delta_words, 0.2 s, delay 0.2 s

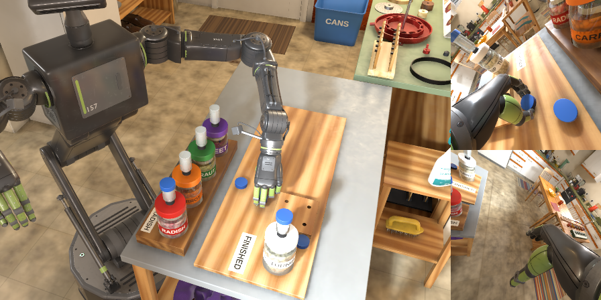R -445 710 610, 0 100 0, 65 0 -76, 96, tips 15 -12 123, 21 106 124, 4 106 125, -13 107 122, -28 104 102. L 101 964 849, 0 100 0, 17 0 99, 33, tips 15 -25 124, 23 -72 125, 6 -73 125, -10 -40 64, -21 -39 57. Base. Camera 991, 0 68 74, 100 0 0

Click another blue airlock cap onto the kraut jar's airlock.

R right 0 tipaway 0 L left 12 up 77 away 7 cw 1 close 16t501486496i499508498m500508498r500500495l501500497 B500500500
